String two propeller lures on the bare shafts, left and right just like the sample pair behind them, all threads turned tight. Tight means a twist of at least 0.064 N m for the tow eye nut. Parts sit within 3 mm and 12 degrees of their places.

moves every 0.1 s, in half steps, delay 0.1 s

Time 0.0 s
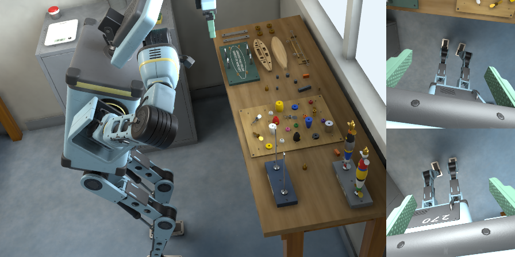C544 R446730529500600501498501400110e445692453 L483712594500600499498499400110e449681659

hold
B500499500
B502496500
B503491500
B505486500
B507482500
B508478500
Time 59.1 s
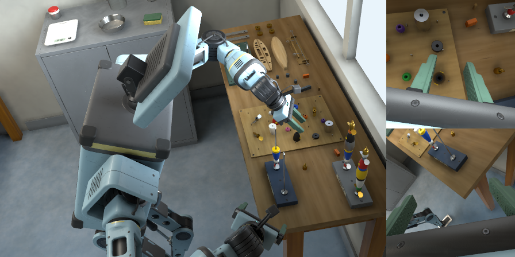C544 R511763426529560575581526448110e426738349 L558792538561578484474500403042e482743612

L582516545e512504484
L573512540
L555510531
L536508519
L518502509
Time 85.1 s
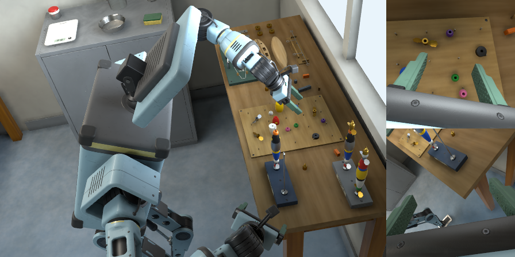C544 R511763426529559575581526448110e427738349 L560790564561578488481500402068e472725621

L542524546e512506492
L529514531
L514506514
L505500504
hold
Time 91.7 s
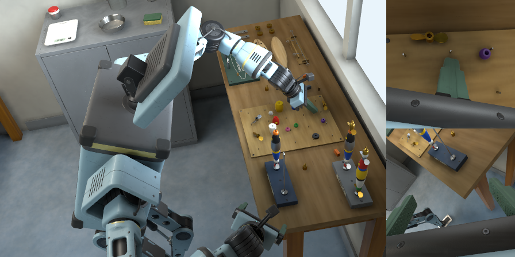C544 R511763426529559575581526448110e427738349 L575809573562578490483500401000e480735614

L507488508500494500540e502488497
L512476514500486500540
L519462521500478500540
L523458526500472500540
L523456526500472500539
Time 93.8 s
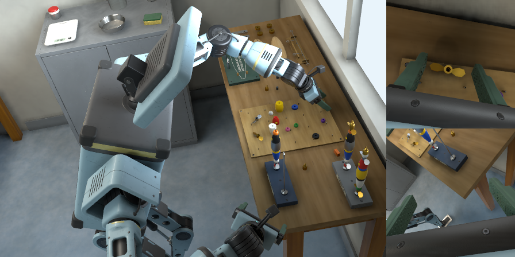C544 R511763426529560575581526448110e427738349 L588808581563578501504498400068e486736607

L500510500
hold
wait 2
L500500503
L499500504
hold
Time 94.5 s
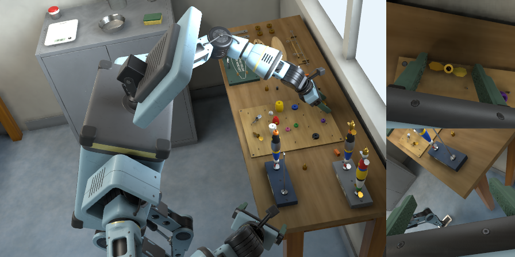C544 R511763426529559575581526448110e427738349 L588810581563578501504498400068e487737606

hold
hold
L500500500500500500497
hold
L500500500500500500497
hold
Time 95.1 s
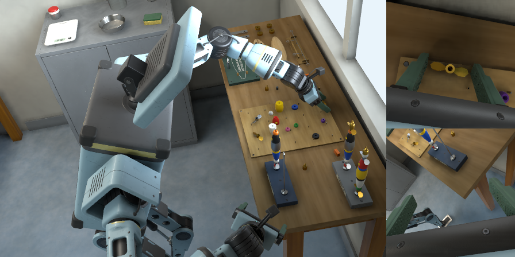C544 R511763426529560575581526448110e427738349 L587810582563578501504498400065e487737606

L500500500500500500497
hold
L500500500500500500497
hold
hold
L500500500500500500497
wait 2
L498476499502500501500
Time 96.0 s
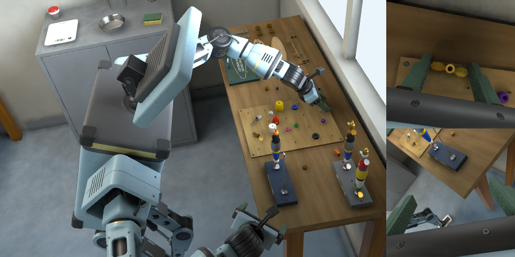C544 R511763426529560575581526448110e427738349 L587810582563578501504498400057e487737606

L496452492e495468506
L485440468503500500500
L471448441
L461450423
L459452416500498500500e499464494
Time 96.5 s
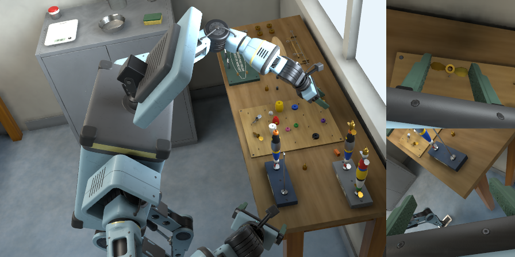C544 R511763426529559575581526448110e427739349 L583798573563578503504500400057e486730608

L457452412e506466487
L457452412e511470480
L457454412e512468476
L459454414500498500500
L457452412
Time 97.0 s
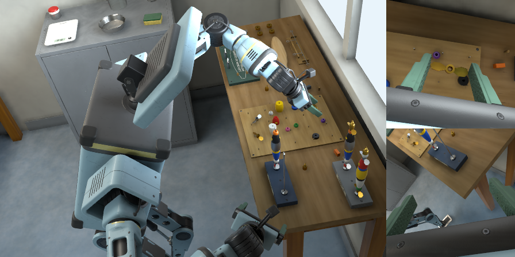C544 R511763426529559575581526448110e427739349 L571785550563578503505500400057e487722604

L456456411
L457452412e518466455
L459452414500498500500e517462450
L457454412e517464447
L457452412e515468443
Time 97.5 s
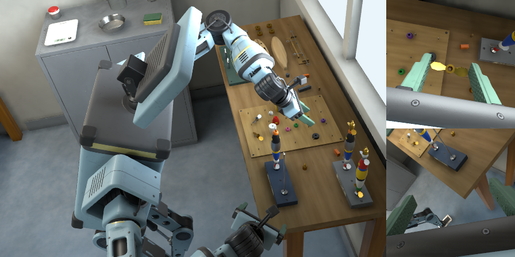C544 R511763426529559575581526448110e427739349 L558772527563578505507500400057e491713593

L457454412e513466439
L457454412e510464436
L457452412498498499500e508468432
L457452412e505468430
L457454412e503472426
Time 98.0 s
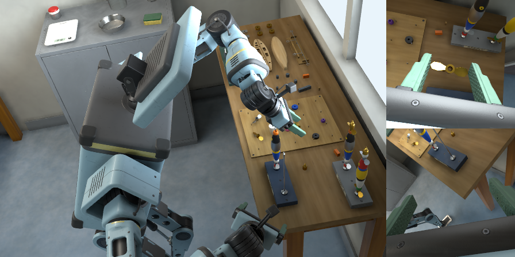C544 R511763426529560575581526448110e427738349 L546760504563577505508500400057e494704577

L459448414e497468423
L458464418e497478423
L463472422500498500500e495482427
L470482438
L478494457
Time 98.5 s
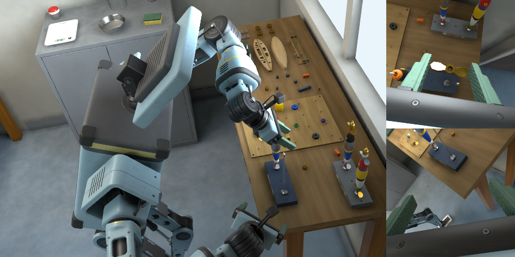C544 R511763426529560575581526448110e427738349 L535750482563578505509500400057e493697556

L489498478
hold
hold
hold
hold
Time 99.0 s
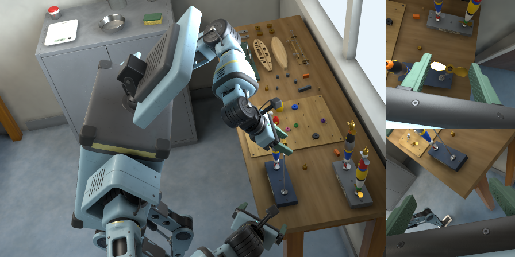C544 R511763426529560575581526448110e427738349 L532749478563578505509500400057e492697551

L497512500
L496524499
L496530499
L497530500
L498538499
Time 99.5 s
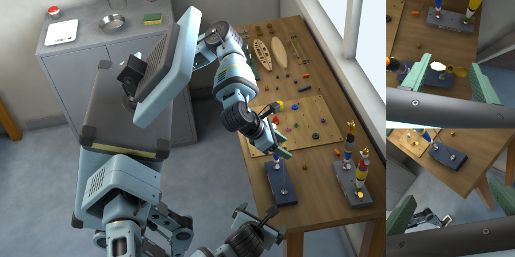C544 R511763426529560575581526448110e427738349 L532754478563578505509500400057e493698551

L498548499e508518493
L500568500e511526493
L500582500e513534493
L500592500e517546488
L500590500e514546488
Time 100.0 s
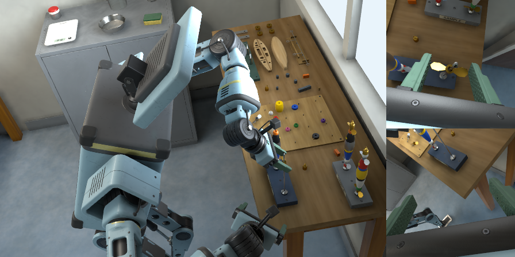C544 R511763426529560575581526448110e427738349 L532771478563578505509500400057e496705549

L498594499e514550486
L498594499e512552484
L500584500e510550487
L500580500500502500500e507546488
L500568500e506542489
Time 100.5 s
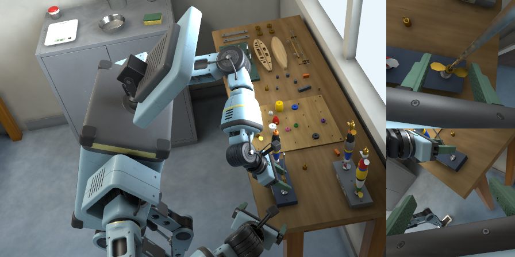C544 R511763426529560575581526448110e427738349 L532795478563578506509500400057e500718544

L500542500e503528492
L499522502e501512496
hold
hold
hold
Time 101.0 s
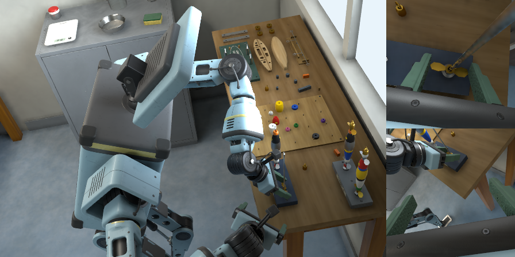C544 R511763426529560575581526448110e427738349 L532804478563578505508500400057e500724543

L498500499500500500509
hold
hold
hold
L497498500
L478488498
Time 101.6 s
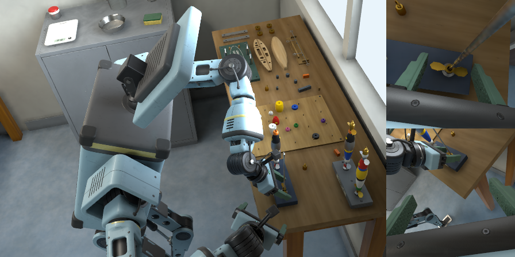C544 R511763426529560575581526448110e427738349 L531804477563578505508500400066e500725542

L458478502
L447472522500502500500
L447468547500506500500
L457468573500508500500e498456570
L470472589500508500500e494454587
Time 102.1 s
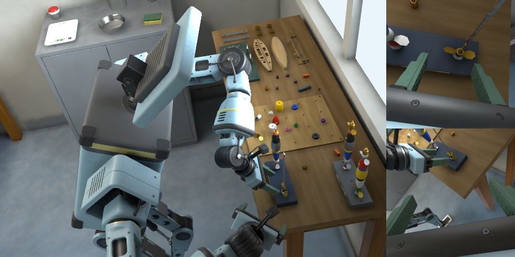C544 R511763426529559575581526448110e427738349 L521798482563578504506500400066e500720547

L478474595500510503500e488460598
L480476596500510503500
L488478598502510501500
L501482598500510500500e465476615
L518492596500510500500
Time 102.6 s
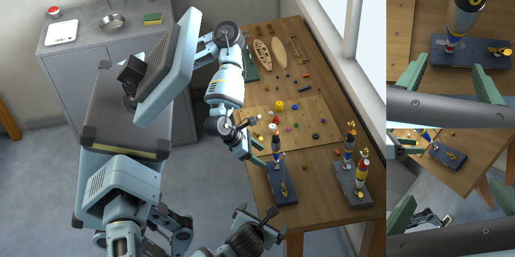C544 R511763426529559575581526448110e427738349 L516791507563578498496500400066e497710574

L533498593500510500500
L548506584502510501500e451518609
L558512582502510501500e450538601
L563514578500510500500e449550593
Re502504501 L561514577500510500500e448554581
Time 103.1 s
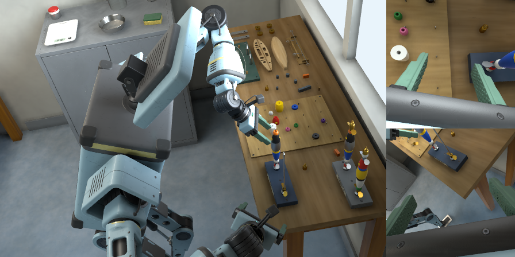C544 R511763426529559575581526448110e427738349 L526791531562578491487500401066e485713604

L561514577500510500500e449548567
L564512577501510498500e457526548
L559516573500510500500e467516532
L553512562500510500500e473524527
L540508550
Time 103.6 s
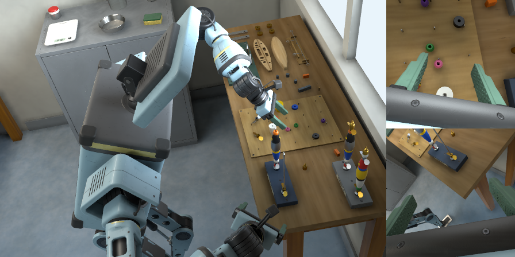C544 R511763426529559575581526448110e427739349 L543794551561578485477499403066e473723620

L527506534500504500500
L515498517
hold
hold
hold
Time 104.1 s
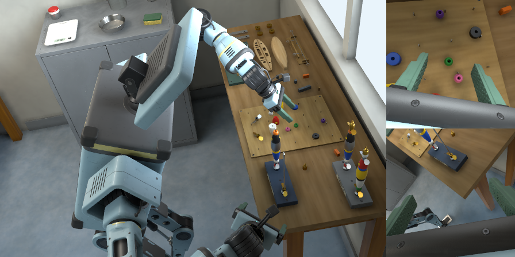C544 R511763426529559575581526448110e427739349 L550795559561578483474499403066e470725623

L512522494500500500497
L526542490
L526552490503500500497
L518548494
L508540496500500500497
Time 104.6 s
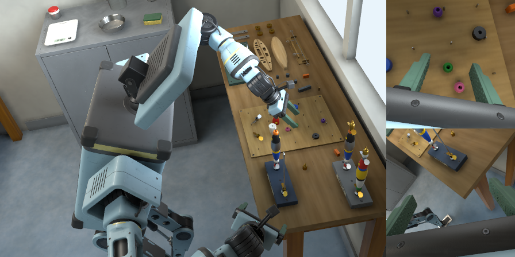C544 R511763426529560575581526448110e427739349 L554804557561578484474500403060e475729620

L501530498
L500516500500500500497
L500506500
L500500500500500500497
hold
